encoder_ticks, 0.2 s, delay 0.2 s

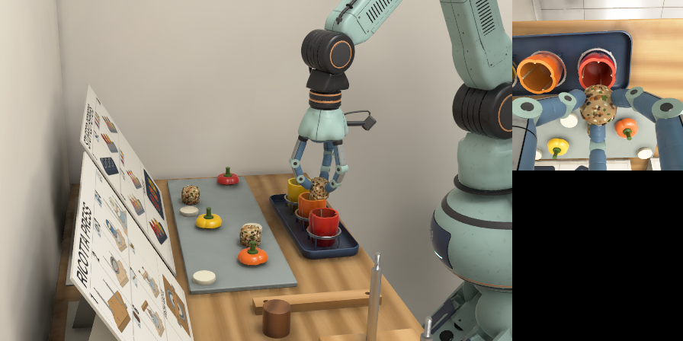R joints -29 8 116 -6 48 -37, 345 198 136, 1 1 -100, 35 94 1, 31, tips 0 -23 146, 21 12 146, -21 12 146. Torso joints 253. Camera 482 1495 616, -1 -94 -33, -100 0 2
1713,2138,3363,1985,2599,1628,31,0,-23,146,21,12,146,-21,12,146,253

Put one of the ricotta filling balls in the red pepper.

1714,2161,3406,1984,2537,1632,16,0,-16,143,11,7,141,-11,7,142,253
